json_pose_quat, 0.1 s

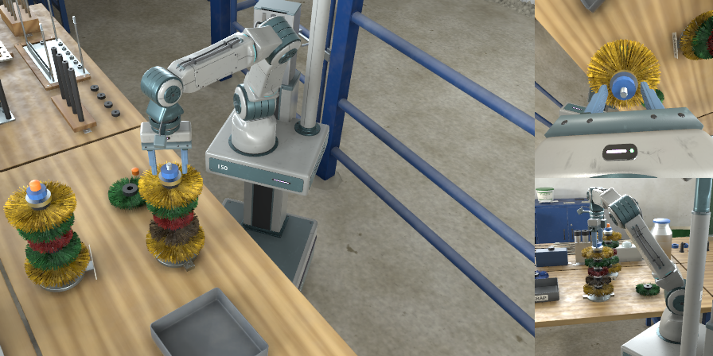R 562 -51 1091, -1 0 -100, 41 -91 0, 60. Base. Camera 1478 436 1944, -73 -20 -65, -30 95 5
{"arm": {"position": [0.562, -0.051, 1.091], "rotation": [0.002, -0.978, -0.208, 0.002], "gripper": 0.060}, "base": [0.000, 0.000, 0.000]}

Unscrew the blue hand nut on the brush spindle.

{"arm": {"position": [0.563, -0.051, 1.090], "gripper": 0.020}}
